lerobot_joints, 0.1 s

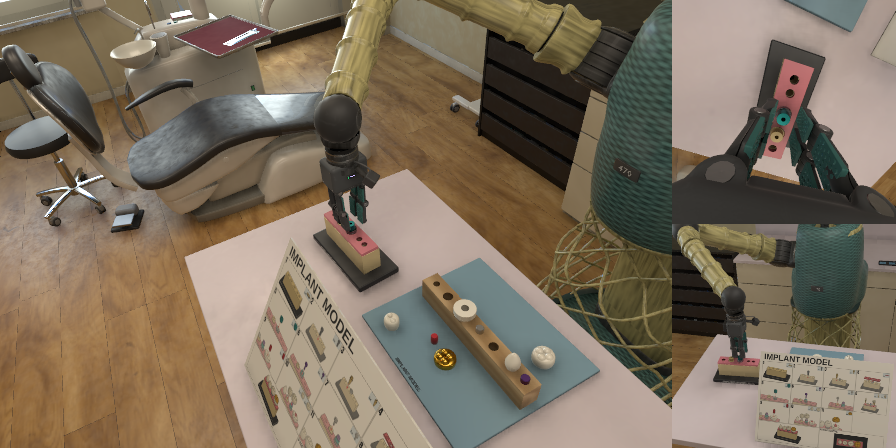R joints 124 40 54 104 -67 -72 -46, 741 -190 129, 1 0 -100, 99 14 1, 28. Torso joints 585. Base. Camera 982 545 794, -20 -72 -66, -92 37 -12
{"j1.pos": 124.3, "j2.pos": 39.9, "j3.pos": 53.5, "j4.pos": 103.8, "j5.pos": -67.4, "j6.pos": -72.5, "j7.pos": -46.1, "grip.pos": 25, "t1.pos": 584.5, "forward.pos": 0.0, "left.pos": 0.0, "turn_left.pos": 0.0}

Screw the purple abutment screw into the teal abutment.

{"j1.pos": 124.6, "j2.pos": 39.5, "j3.pos": 54.7, "j4.pos": 106.6, "j5.pos": -70.1, "j6.pos": -69.4, "j7.pos": -42.0, "grip.pos": 25, "t1.pos": 585.1, "forward.pos": 0.0, "left.pos": 0.0, "turn_left.pos": 0.0}
